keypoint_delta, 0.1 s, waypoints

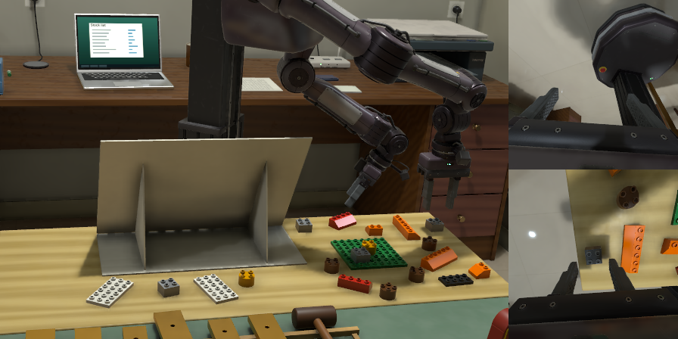R 474 667 1669, 0 100 0, -96 0 -26, 49. L 335 829 2085, -50 87 -1, -17 -11 -98, 110. Base. Camera 1472, 2 34 94, 100 -6 0

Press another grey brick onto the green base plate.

R500531496500499502499499504 L499499499500501502502501502 B500500500
